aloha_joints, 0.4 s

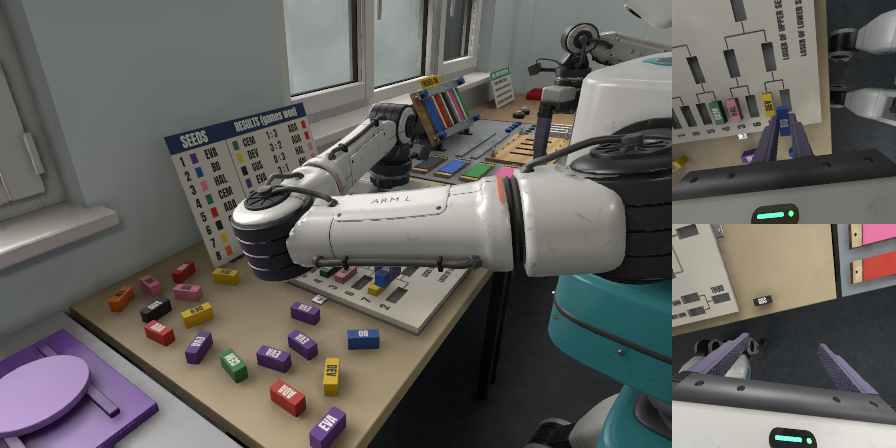R joints 102 88 -85 118 -82 105 -138, 340 -419 175, 0 0 -100, -19 -98 0, 128. L joints 77 31 -76 109 82 -101 -4, 409 102 82, 0 1 -100, -99 -16 0, 20. Torso joints 308. Base. Camera -16 611 488, 67 -61 -43, -69 -73 -4
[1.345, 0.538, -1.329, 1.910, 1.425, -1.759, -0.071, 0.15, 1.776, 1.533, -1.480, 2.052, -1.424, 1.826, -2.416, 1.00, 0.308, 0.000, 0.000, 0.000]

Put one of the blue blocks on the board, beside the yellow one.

[1.325, 0.475, -1.347, 1.890, 1.392, -1.739, -0.017, 0.00, 1.776, 1.534, -1.480, 2.051, -1.424, 1.825, -2.417, 1.00, 0.308, 0.000, 0.000, 0.000]
